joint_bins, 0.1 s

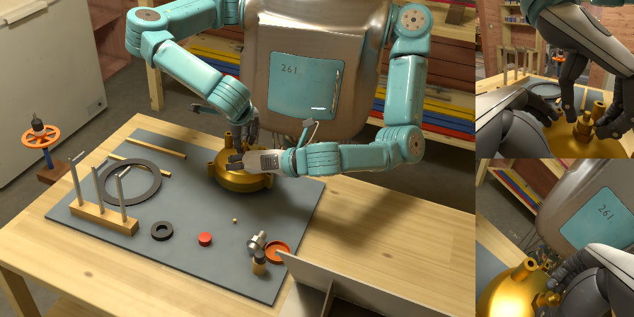R joints 104 26 -103 93 132 -90 -107, 384 -104 111, -1 1 -100, -98 19 1, 26, tips 15 26 124, 21 67 126, 4 67 126. L joints 50 8 -41 84 85 -76 2, 419 -82 87, -62 -43 -66, -50 86 -9, 66, tips 16 -6 124, 21 -87 125, 4 -87 125. Torso joints 289. Base. Camera 1243 112 792, -75 -20 -64, -27 96 1

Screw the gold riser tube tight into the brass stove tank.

128 127 128 127 128 127 128 70 128 128 128 128 128 128 128 128 128 128 128 128 128 128 128 128 177 128 128 128 128 128 128 128 128 128 128 128 128 128
